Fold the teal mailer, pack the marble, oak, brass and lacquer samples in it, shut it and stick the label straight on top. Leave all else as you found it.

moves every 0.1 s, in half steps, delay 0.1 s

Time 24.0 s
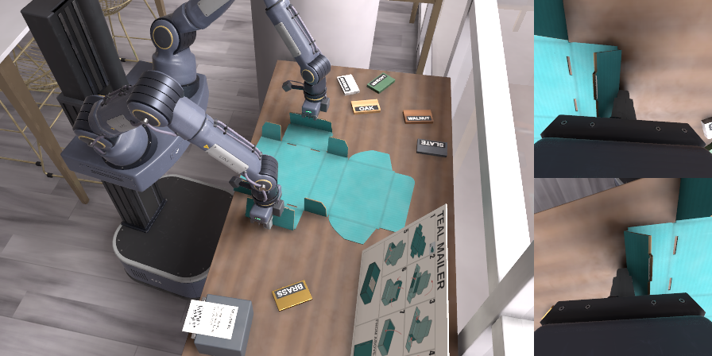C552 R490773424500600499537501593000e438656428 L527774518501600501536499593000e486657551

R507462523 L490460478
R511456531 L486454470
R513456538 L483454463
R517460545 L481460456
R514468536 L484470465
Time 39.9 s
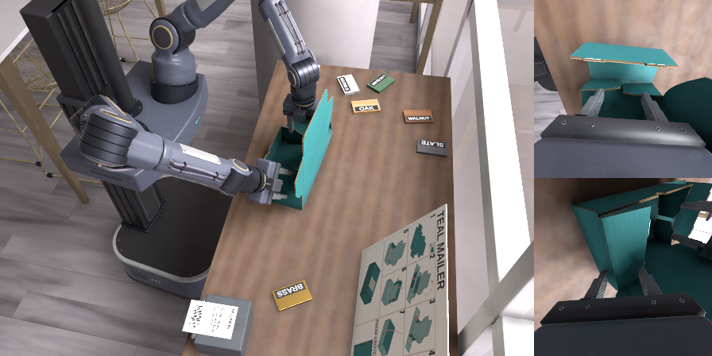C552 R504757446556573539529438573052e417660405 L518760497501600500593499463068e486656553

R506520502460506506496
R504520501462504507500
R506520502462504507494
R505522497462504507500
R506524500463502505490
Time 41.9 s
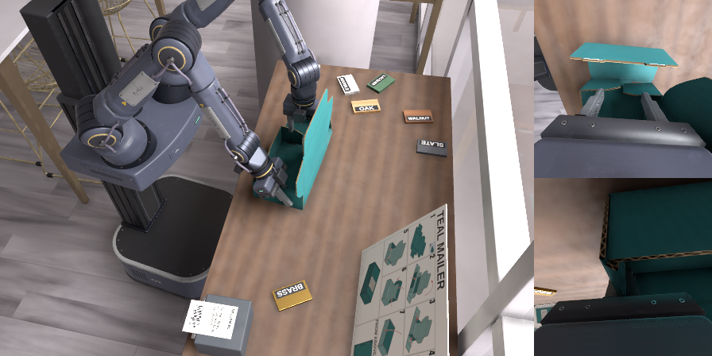C552 R506772442551584480536500593008e446652463 L518760497501600500593499463068e486656553

R497530497
R497532497
R497530497500500500507
hold
R499524497499500497510
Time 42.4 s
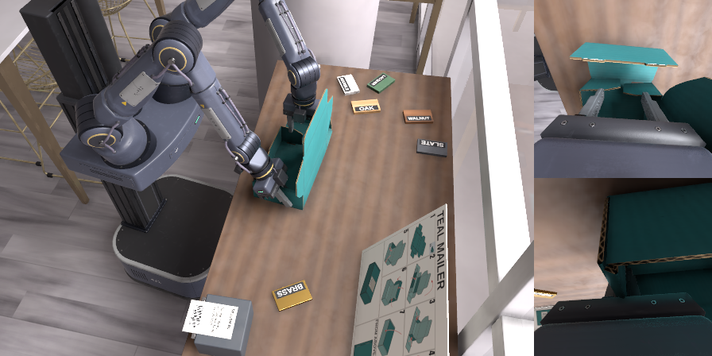C552 R506773442550584480537500593009e446652463 L518760497501600500593499463068e486656553

R499524497499500497503
R499522496497500497497
hold
R499520496497500495500
hold
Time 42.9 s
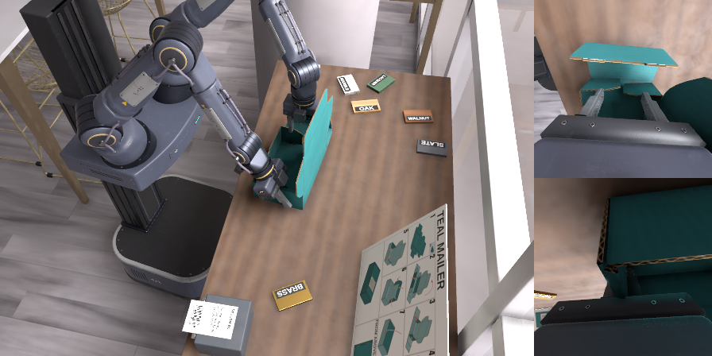C552 R506773442549585481537500593014e447652463 L518760497501600500593499463068e486656553

R499520496497500495497
hold
hold
hold
hold
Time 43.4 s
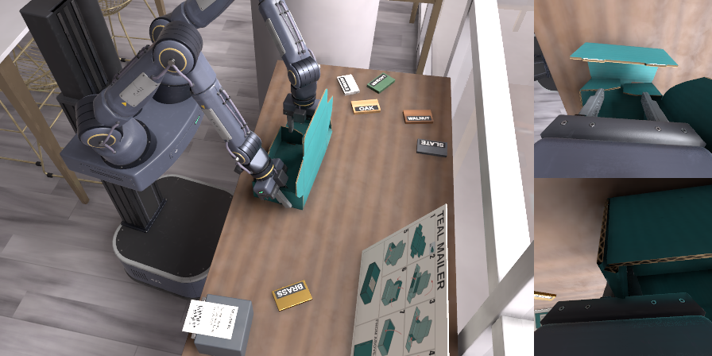C552 R506773442549585482536499593014e446652462 L518760497501600500593499463068e486656553

hold
R499520496496500494486 L494496506
L493470508
L490448511497492503500
L483440513493480508504
L477446520488462519500
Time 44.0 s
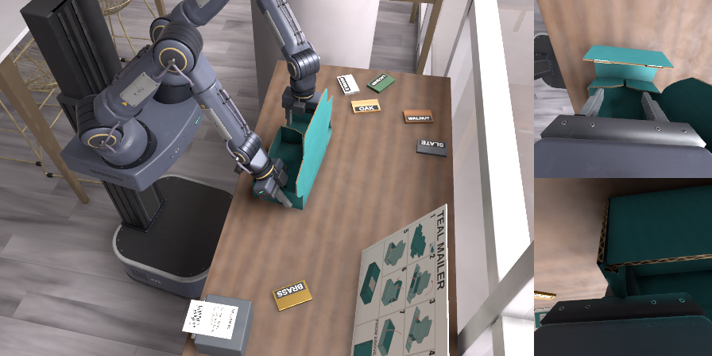C552 R506773442549585481536500593009e446652462 L516753499499600499594501467069e483653556

L476454528483444528510
L481460538479436531500
L492466544479432533511
L513480546479434533500
L528496545479434533506
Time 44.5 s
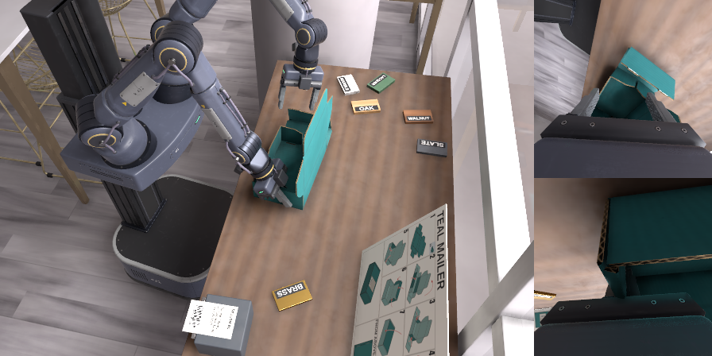C552 R506773442549585481536500593009e446652462 L512742509480595476595525517085e478648571

L533516534479434533500
L535534522479434533504
L531548508479434531500
L526554498479434531500
L518552491480438529500
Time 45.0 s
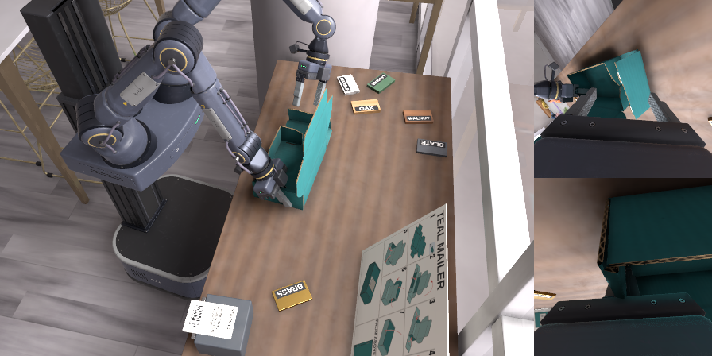C552 R506773442549585481536500593009e446652462 L521748515476582448564553555095e481656582

L518546491483444526500
L511530493488462517500
L505516497493480508500
L501504498
L499502497500498500500
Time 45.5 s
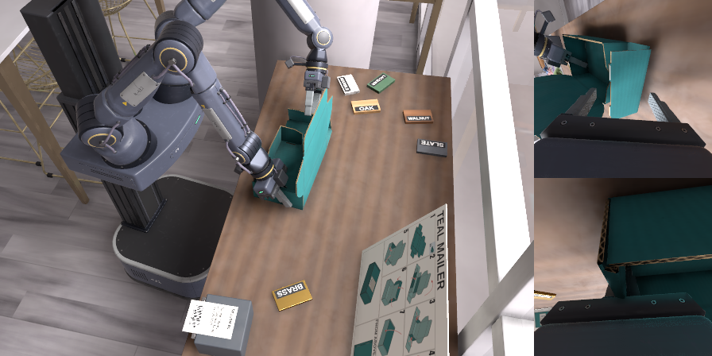C552 R506773442549585481536500593009e446652462 L525758514487570430526571566095e485664589

hold
hold
hold
hold
L496498499
L497498497
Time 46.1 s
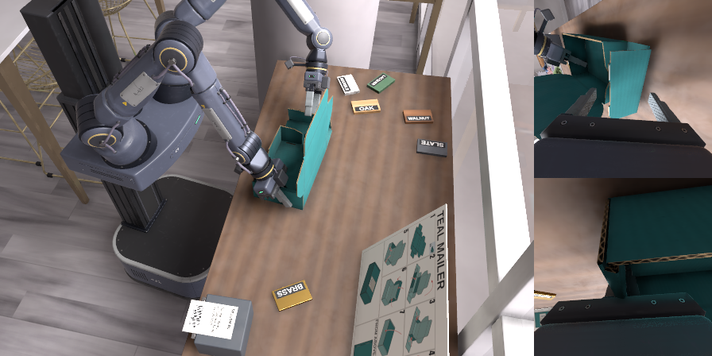C552 R506773442549585481536500593009e446652462 L525758514487570430526571566095e486664589

hold
hold
hold
L494516486500498500500
L490530472500496500500
